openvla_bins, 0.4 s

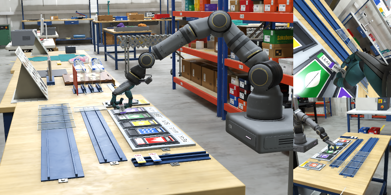R -99 46 1746, 1 97 25, -98 7 -21, 9, tips 15 22 91, 15 52 92, 5 36 61. Base. Camera 423, -2 -98 -20

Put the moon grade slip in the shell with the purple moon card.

116 128 166 129 127 129 25 128 128 128 128 128 128 128 128 128 128 128 128
